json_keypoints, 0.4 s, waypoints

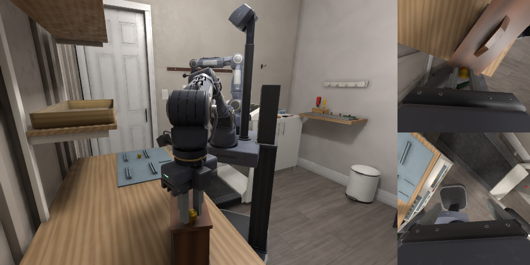R 388 -218 395, 0 0 -100, 0 -100 0, 110. L -27 800 205, 0 0 -100, -46 -89 0, 25. Base. Camera -165 1108 471, 35 -90 -25, -93 -36 0
{"right": {"points": [388.0, -217.7, 515.4, 387.9, -152.8, 395.4, 387.7, -282.8, 395.5]}, "left": {"points": [-26.9, 800.5, 325.4, -37.2, 780.4, 205.4, -16.4, 820.5, 205.4]}, "base": [0.0, 0.0, 0.000]}

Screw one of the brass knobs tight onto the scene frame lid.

{"right": {"points": [388.0, -217.6, 515.5, 388.0, -152.6, 395.5, 387.8, -282.6, 395.4]}, "left": {"points": [-27.5, 801.3, 325.5, -42.5, 773.0, 205.5, -12.2, 829.2, 205.4]}}
